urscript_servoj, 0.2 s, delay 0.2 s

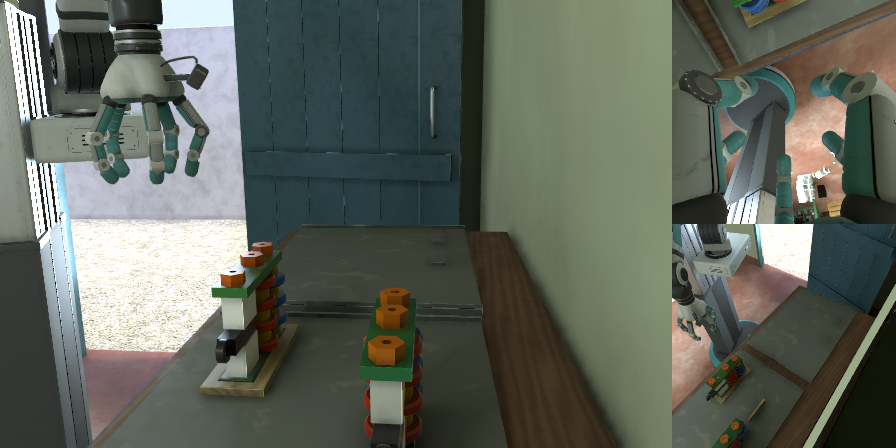R joints 76 17 114 0 49 112, 177 -460 255, 0 0 -100, -99 14 0, 89, tips 0 -53 146, 50 -16 147, 31 43 147, -31 42 146, -50 -16 146. Torso joints 771. Base. Camera 213 -1340 358, 24 95 -22, 97 -25 -3
servoj([1.3221, 0.3047, 1.9832, 0.0027, 0.8500, 1.9623])
rq_move(111)
set_thumb([0.000, -0.053, 0.146])
set_index([0.050, -0.016, 0.147])
set_middle([0.031, 0.043, 0.147])
set_ring([-0.031, 0.042, 0.146])
set_little([-0.050, -0.016, 0.146])
set_torso([0.771])
set_base([0.000, 0.000, 0.0000])

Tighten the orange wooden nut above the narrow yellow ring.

halt
